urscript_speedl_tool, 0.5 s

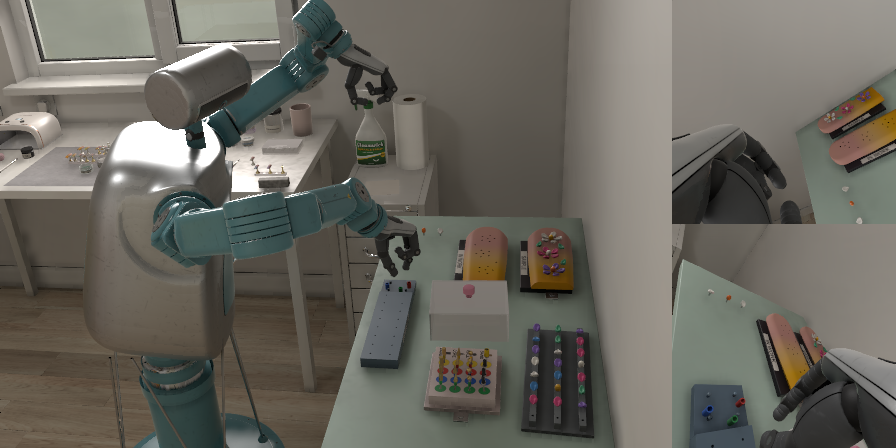R 55 789 1347, 5 100 3, 83 -6 55, 5, tips 15 32 124, 16 61 125, 6 44 74. L 29 544 1617, 0 100 0, -100 0 -9, 7, tips 18 -31 106, 18 -63 108, 7 -43 74. Base. Camera 879, -4 45 89, 100 9 0

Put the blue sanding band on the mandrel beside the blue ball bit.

speedl(in_tool([0.095, 0.006, 0.037, 0.00, 0.00, 0.00]), a=5) # right
rq_move(240) # right
set_thumb([0.000, 0.000, 0.000]) # right
set_index([0.000, 0.000, 0.000]) # right
set_middle([0.000, 0.000, 0.000]) # right
speedl(in_tool([0.000, 0.000, 0.000, 0.00, 0.00, 0.00]), a=5) # left
rq_move(235) # left
set_thumb([0.000, 0.000, 0.000]) # left
set_index([0.000, 0.000, 0.000]) # left
set_middle([0.000, 0.000, 0.000]) # left
set_base([0.000, 0.000, 0.000])
